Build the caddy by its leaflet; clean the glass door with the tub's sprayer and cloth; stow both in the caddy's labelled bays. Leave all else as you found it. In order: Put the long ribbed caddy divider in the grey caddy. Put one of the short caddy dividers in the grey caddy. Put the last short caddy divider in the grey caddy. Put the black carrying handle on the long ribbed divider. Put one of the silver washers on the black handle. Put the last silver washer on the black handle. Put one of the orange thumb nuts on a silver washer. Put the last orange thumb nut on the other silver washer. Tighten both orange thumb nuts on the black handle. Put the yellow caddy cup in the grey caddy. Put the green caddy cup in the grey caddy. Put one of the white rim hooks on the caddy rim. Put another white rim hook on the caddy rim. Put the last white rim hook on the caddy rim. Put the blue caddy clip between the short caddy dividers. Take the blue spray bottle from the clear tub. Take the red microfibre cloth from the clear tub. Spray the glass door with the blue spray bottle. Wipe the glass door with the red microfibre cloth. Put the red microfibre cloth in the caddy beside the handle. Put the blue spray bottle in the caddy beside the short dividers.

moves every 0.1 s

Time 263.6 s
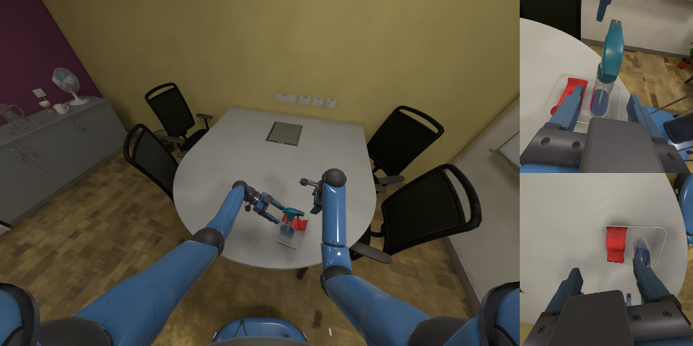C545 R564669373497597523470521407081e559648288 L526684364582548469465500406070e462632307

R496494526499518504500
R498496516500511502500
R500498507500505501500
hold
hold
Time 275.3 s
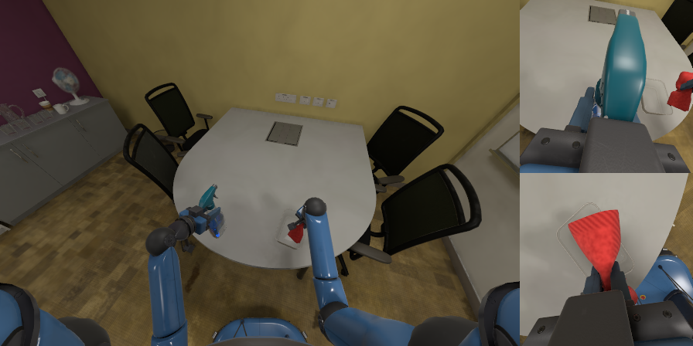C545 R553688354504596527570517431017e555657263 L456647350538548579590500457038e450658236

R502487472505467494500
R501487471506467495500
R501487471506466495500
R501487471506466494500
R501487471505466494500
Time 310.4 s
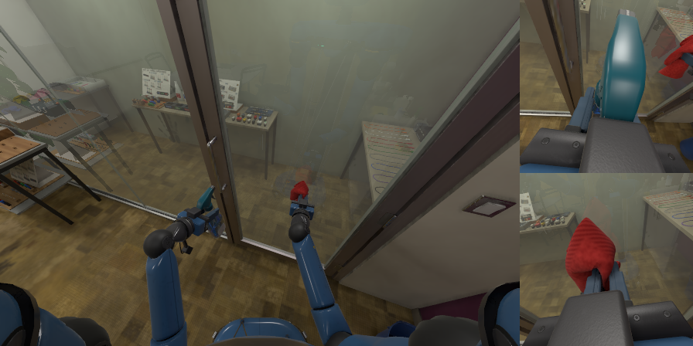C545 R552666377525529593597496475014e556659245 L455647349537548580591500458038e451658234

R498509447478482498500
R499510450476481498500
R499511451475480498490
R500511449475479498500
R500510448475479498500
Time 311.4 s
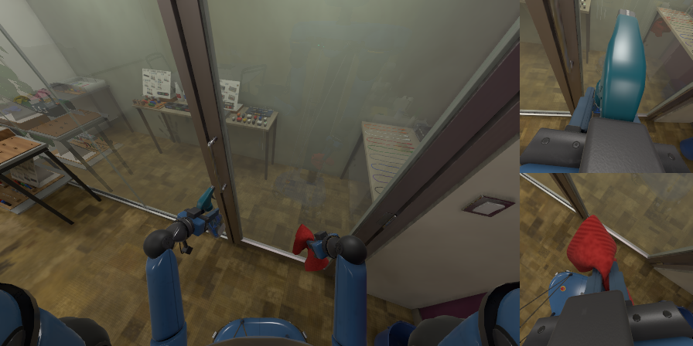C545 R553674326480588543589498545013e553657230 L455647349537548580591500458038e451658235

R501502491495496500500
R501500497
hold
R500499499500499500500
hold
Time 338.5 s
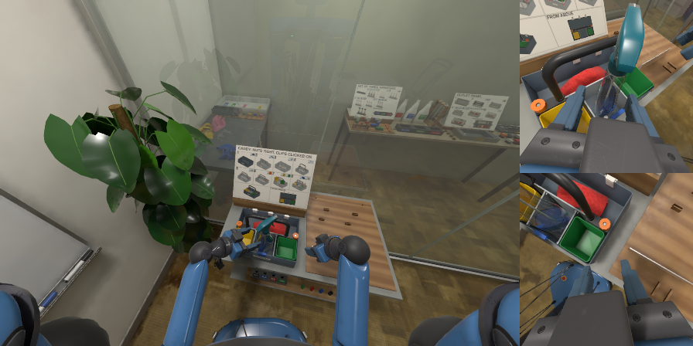C545 R553674323479590538587500549045e553657230 L493675334568553550559499420064e447657226

L442485501495485505500
L438484503494483506500
L436484503494482506500
L438485503494483506500
L443486503494485505500
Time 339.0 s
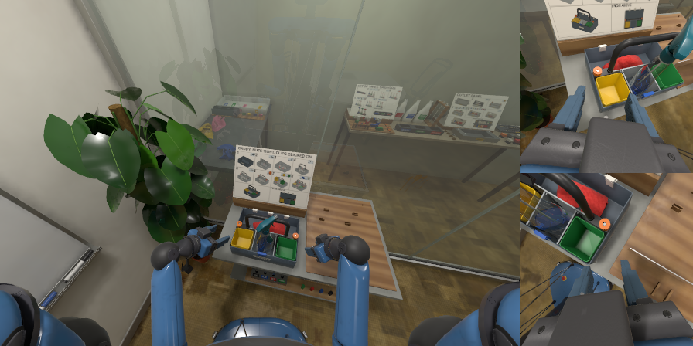C545 R553674322479590538587500549045e553657230 L460667334546564561580499441064e453657226

L454489502495487504500
L468492502497490503500
L482495501498495502500
L492498501499498502500
L498499501500499501500
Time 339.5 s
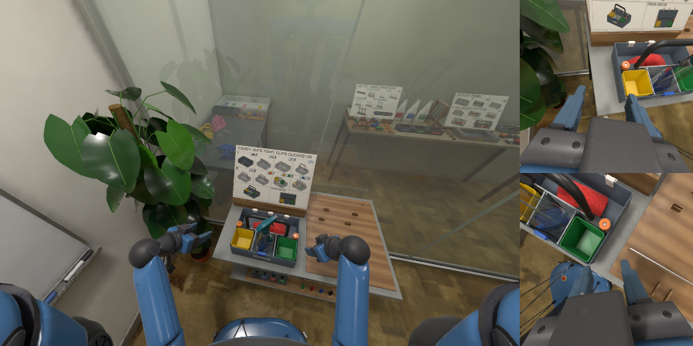C545 R553674322479590538587500549045e553657230 L445663334534570563588500453064e454658232

L500500500
hold
hold
hold
hold
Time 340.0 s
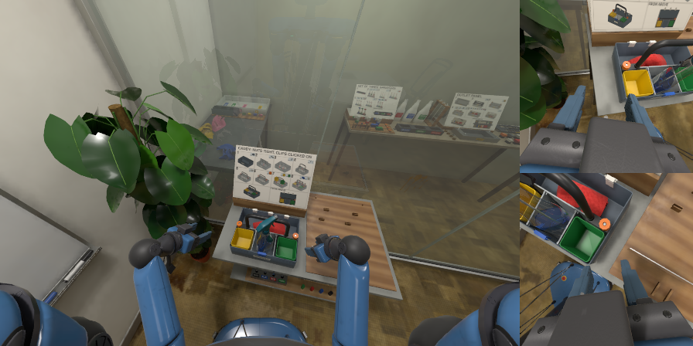C545 R553674322479590538587500549045e553657230 L444663334534570563588500453064e454658232

hold
hold
hold
hold
hold
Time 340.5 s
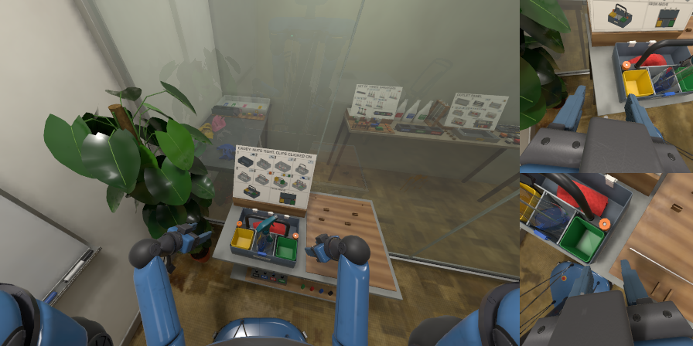C545 R553674322479590538587500549045e553657230 L444663334534570563588500453064e454658232

done
